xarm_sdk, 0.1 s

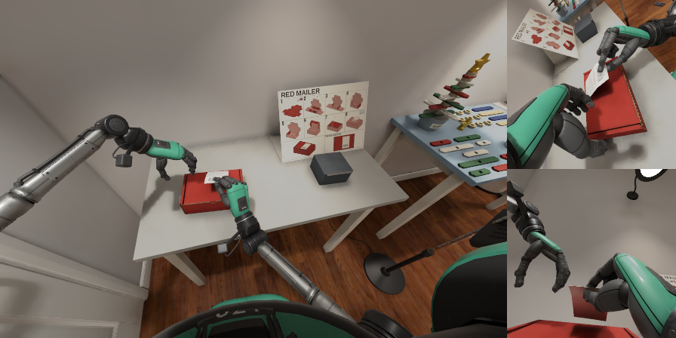R 473 54 134, 80 58 -15, 33 -22 92, 0, tips 16 42 124, 17 53 125, 7 45 64, -10 43 57, -22 42 51. L 511 172 145, -2 3 -100, -26 96 3, 61, tips 15 -9 124, 21 -85 126, 4 -84 125, -13 -84 122, -27 -82 111. Base. Head -8 46. Camera 99 -10 606, 65 -10 -75, -14 -99 1
right.set_servo_cartesian([473.4, 54.3, 133.6, 99.3, -21.5, 122.3])
right.set_gripper_position(0)
right.move_thumb(15.6, 41.8, 123.7)
right.move_index(16.5, 53.0, 125.3)
right.move_middle(6.5, 44.8, 63.7)
right.move_ring(-10.1, 43.1, 56.7)
right.move_little(-21.8, 41.6, 51.1)
left.set_servo_cartesian([511.3, 172.3, 145.4, 178.1, -0.7, -164.8])
left.set_gripper_position(537)
left.move_thumb(14.7, -8.8, 124.5)
left.move_index(20.9, -85.0, 125.6)
left.move_middle(4.1, -83.8, 125.1)
left.move_ring(-12.7, -84.2, 121.5)
left.move_little(-27.0, -81.6, 110.5)
base.move(0.0, 0.0, 0.0)
head.move(-8.0, 46.0)

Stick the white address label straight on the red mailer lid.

right.set_servo_cartesian([470.5, 53.7, 119.5, 99.7, -22.3, 121.4])
right.move_thumb(18.1, 47.5, 121.8)
right.move_index(17.6, 47.1, 122.8)
right.move_middle(6.5, 44.8, 63.9)
right.move_ring(-10.2, 43.2, 56.8)
right.move_little(-21.2, 40.9, 51.4)
left.set_servo_cartesian([525.4, 132.8, 138.9, 175.4, -1.2, -170.3])
left.set_gripper_position(366)
left.move_thumb(14.7, -19.2, 124.5)
left.move_index(20.9, -73.7, 125.6)
left.move_middle(4.1, -71.9, 125.1)
left.move_ring(-12.7, -72.3, 121.5)
left.move_little(-27.6, -75.7, 109.2)
base.move(0.1, 0.1, 0.0)
